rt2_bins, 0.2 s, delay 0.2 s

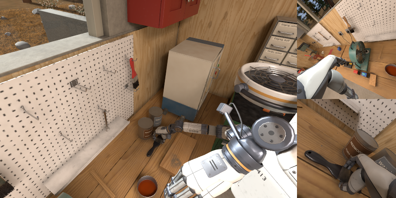R 258 -550 875, 9 4 -99, 70 -71 3, 45, tips 15 15 124, 24 75 125, 6 75 125, -10 40 63, -21 39 57. L 384 -15 1407, 0 0 -100, -100 0 0, 96, tips 15 12 123, 21 -106 124, 4 -106 125, -13 -107 122, -28 -104 102. Camera 546 123 1809, -22 -76 -61, -97 23 5

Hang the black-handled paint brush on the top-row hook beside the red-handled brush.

0 128 129 130 128 128 128 175 128 128 128 128 128 128 128 128 128 128 129 126 128 128 127 128 128 128 128 128 128 0 128 128 128 128 128 128 128 128 128 128 128 128 128 128 128
